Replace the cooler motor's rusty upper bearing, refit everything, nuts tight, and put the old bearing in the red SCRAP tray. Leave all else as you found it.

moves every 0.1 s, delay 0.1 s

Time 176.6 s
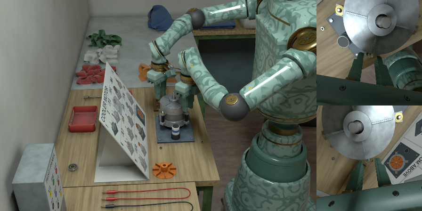C532 R500711597501600501434501425024e539647658 L527712572501600500566500575024e560667509

R501508500 L501506500
R501503500500501500500
hold
R500500500
hold
R500500500500500500486 L500500499500500500486
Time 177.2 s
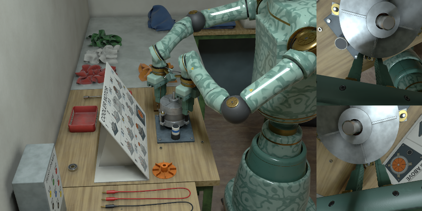C532 R500714597500600500434501425024e539650658 L528714573500600500566500575024e561670510

hold
R501499500 L501499500
hold
hold
R501499500499500500495
L500500500
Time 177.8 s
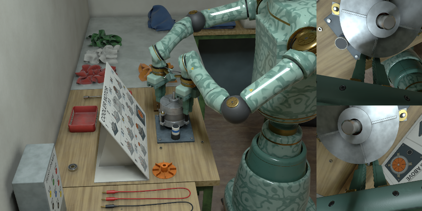C532 R500714597500600500434501425015e539650658 L528714572500600500566500575015e561670510

hold
hold
R500496500 L501495500
R501491500 L501490500
R502485504 L502486497
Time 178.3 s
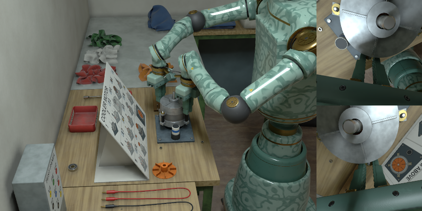C532 R500713597501600500434500425015e539650658 L528714572500600500566500575015e561669509

R503482509 L502483491e499491491
R508488522 L504488478e507495481
R512496534 L507497467
R514503540501500500500 L508504461
R514509541 L508509460
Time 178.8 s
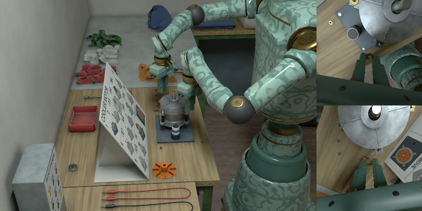C532 R503707606500600499434499425015e540646670 L529708563500600500566500575015e563666501

R512521535 L506521467500500500500
R510532527 L504533477e526523489
R506540516500500500500 L502539487
R503541507 L501540494
R501537502 L500536498
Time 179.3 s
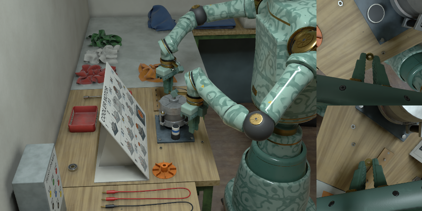C532 R509721623500600500434500425015e545654685 L532722548500600500566500575015e576674491

R501530500 L500529500
R500522500 L500521501
R500515501 L501514501
R500509500 L501508500
R501506500 L501506500
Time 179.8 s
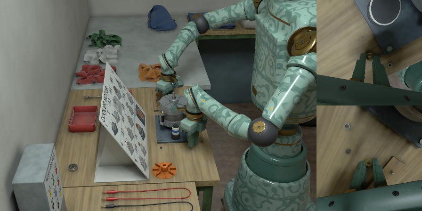C532 R509736624500600500434500425015e548662682 L532737547500600500566500575015e581681494

R501504500 L500504500
R500503500 L500503500
hold
hold
R500501500500500500510 L500501500500500500510
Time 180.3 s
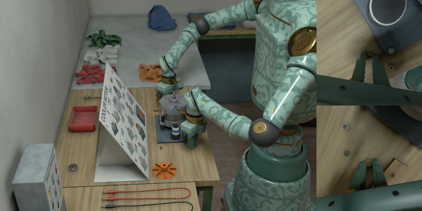C532 R509739624500600500434500425015e548663682 L532739547500600500566500575015e581682495

R500501500500500500509 L500501500500500500509
hold
hold
R501500500 L500498500
R501493500 L500492500
R500484500 L501484500
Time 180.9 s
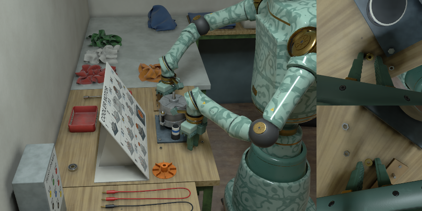C532 R509739624500600500434500425024e548663682 L532739547500600500566500575024e581682495

R500475500 L501475500
R501470500 L501470500e493489495
R501463499500502500500 L499463501500502500500
R502457497500505500500 L497458502500505500500
R505456493500513500500e492470502 L492457506500513500500
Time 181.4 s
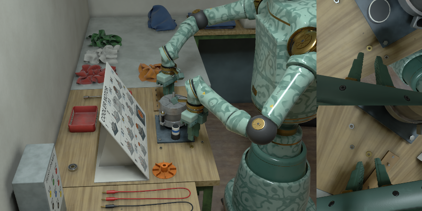C532 R509724623500600500433500426024e546656685 L532724547499600500567500574024e578676492

R508459489500521499500 L487460511500522499500
R510468486500527499500 L482469515499528499500
R512479483500531499500 L480479517499531500500e480494521
R513488482500533499500 L479488517500532500500e484502524
R512493482500533499500 L479493517500532501500e487504525
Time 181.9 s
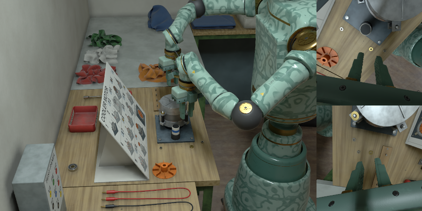C532 R514705617499600500409499460024e542642684 L524706554500600500592500540024e566666497

R512497483500533499500 L479497517500532501500e489505526
R512498483500533499500 L479499517500532501500e490506528
R512499483500532499500 L479499517499532501500e491507530
R512500482500532500500 L479500517499532501500e490502527
R512501483500531500500 L480501516500531501500e491498524
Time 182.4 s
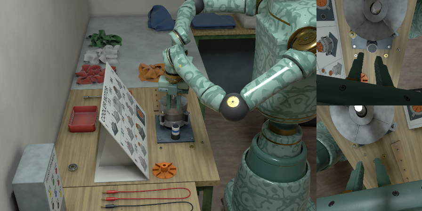C532 R520703607500600500402500522024e540636676 L512704563501600500598499478024e559669513

R511502484500530499500 L481502515500529501500
R509509488500523499500 L485509512500523502500
R507517492500516500500 L489518508500516502500
R504520495500509500500 L494521504500508501500
R501518498 L499519500
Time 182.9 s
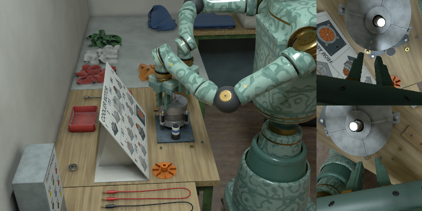C532 R525708600500600500424500565024e538635669 L503708571500600500576500435024e557670526

R500512500 L501513499
R501506500 L500507500
hold
hold
hold
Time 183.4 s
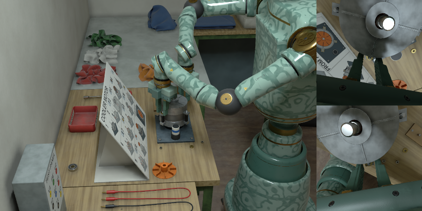C532 R525714599500600500426500567024e538639668 L503714571500600500575500434024e558673527

R500500500500500500486 L501500499500500500486
hold
hold
L501499500
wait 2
R501496500 L501495500
R501491500 L501490499
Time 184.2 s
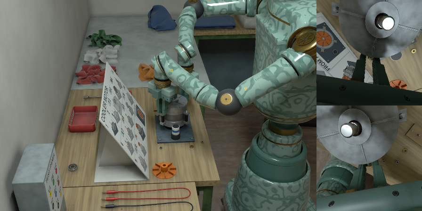C532 R525714599500600500425500567015e538639668 L503715571500600500575500434015e558674527

R502486502 L502485496
R505483504 L504483491
R513487512 L509488480
R520496520 L513497468e511505470
R523507523 L516504462e516509467
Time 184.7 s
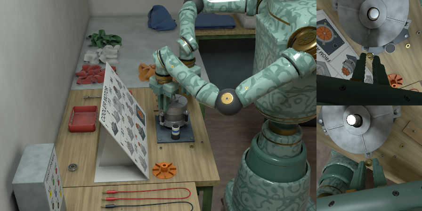C532 R528708602500600500425500567015e538634671 L504708566499600500575501434015e558671521

R522517522 L516509461e519510468
R516527515 L513520467
R509535509 L509532476
R504537504 L504539486
R502537502 L502541494
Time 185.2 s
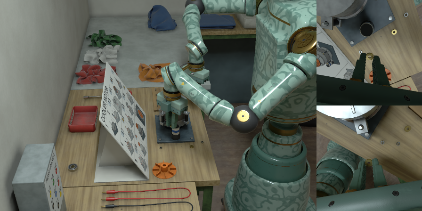C532 R537719611500600500425500567015e541641680 L512717547500600500575500434015e569679507

R501532500 L501536498
R501525500 L500529500
R501518500 L499521501
R500513500 L500515501
R500508500 L500509500e504506504
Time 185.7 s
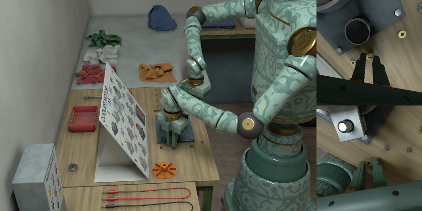C532 R538735612500600500425500567015e543652678 L512735546500600500575500434015e574686511

R500505500 L500505500
R500504500 L501504500
R501503500 L501503500
hold
L500501500
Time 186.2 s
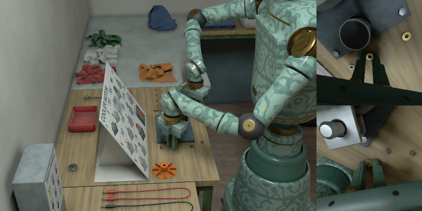C532 R538738612500600500425500566015e543654678 L512739546500600500575500434015e576688512

hold
hold
R500500500 L500500500
hold
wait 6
R500500500500500500510 L500500500500500500510
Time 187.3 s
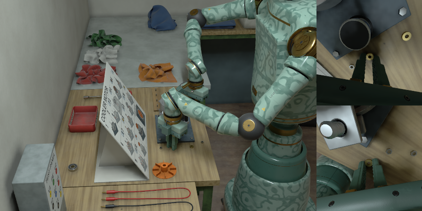C532 R538738612500600500425500566015e543654678 L512739546500600500575500434015e575688512

R500500500500500500509 L500500500500500500509
hold
R501495500 L501494500
R501489500 L501487500
R501480500 L501479500
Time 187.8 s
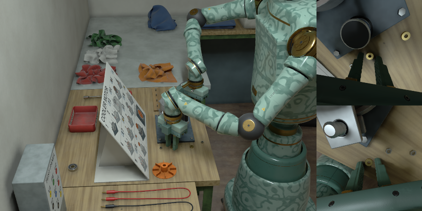C532 R538737612500600500425500566024e543654678 L512737546500600500575500434024e575688512

R500472500 L501471500
R500465500 L502463499500499500500
R500459499500499500500 L503456500500498500500
R497456496500498500500 L505453498500494499500
R494456494500497500500 L508452497500489499500
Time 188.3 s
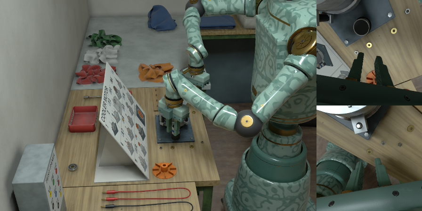C532 R537719611500600499425500566024e541643680 L513718546499600500577501436024e571682507

R490458489500494500500 L513456494500483499500
R486461484501492500500 L518460492501476499500
R481467478501490500500 L521467490501470499500
R477473474500487500500 L522477490501468498500
R474481471500486500500 L522486490501468498500e508480479
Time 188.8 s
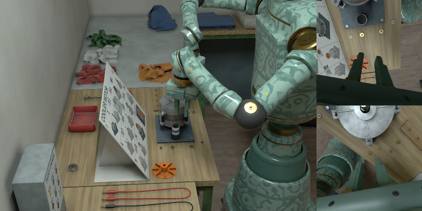C532 R529698602500600500416500554024e539628674 L521696542499600500596501473024e568663492

R472488470500486500500 L521492491500468499500
R475494473499487500500 L519497492500472499500
R480498477499489501500 L516499493501477499500
R485500483500491501500 L512499495501483499500
R489500488500494501500 L508499497500489500500
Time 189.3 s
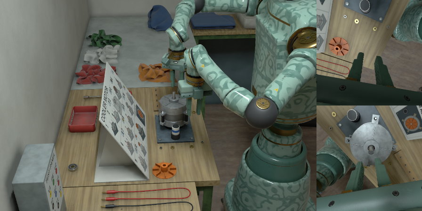C532 R516693588501600500405501532024e537629658 L531693537500600500597500524024e573655482

R494501494500497501500 L505500498500494500500
hold
R500500500
hold
R500499500499500500530
hold
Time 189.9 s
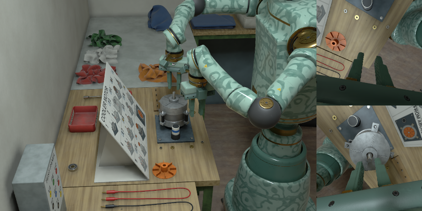C532 R514693585500600500404500528024e537630654 L532693536500600500595500532024e575654480

R501500501500500500500 L501499501500499500500
hold
L500499500500500500500
R500503500 L500500500
R499509500
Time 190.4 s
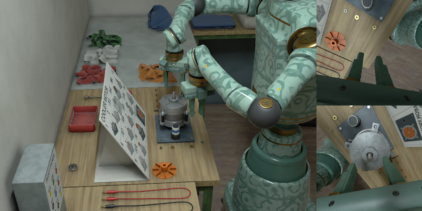C532 R514693586500600500404500528054e537630654 L532693536500600500595500532024e575653480

R500515500
R500521500
R500523500
R500520500
R500514500
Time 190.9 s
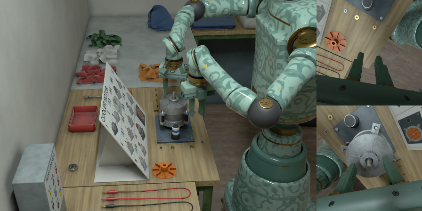C532 R513702585500600500404500528054e537636653 L532693537500600500595500532024e575653480

R501509500
R501505500
hold
hold
R501499500500500500460
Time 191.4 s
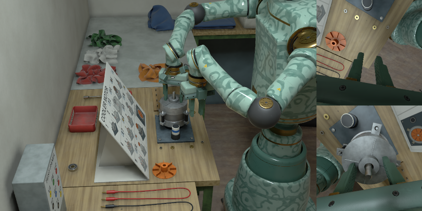C532 R513707585500600500404500528054e538640653 L532693537500600500595500532024e575653480

R500499500500500500460
R500500500500500500463
hold
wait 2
R500498501
R500496501
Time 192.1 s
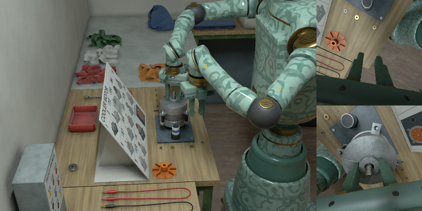C532 R513707585500600500404500528037e538640653 L532693537500600500595500532024e575653480

R500494500
R500492500
R500490500 L501499500
R500488500
R500484500
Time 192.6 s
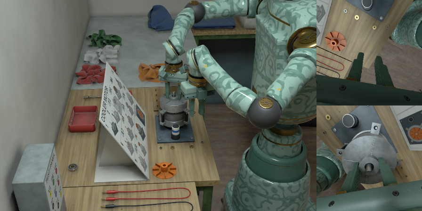C532 R513704586500600500404500529037e537638653 L532693537500600500595500532024e575653480

R500480500
R500473501
R501465502
R501459505
R502459512
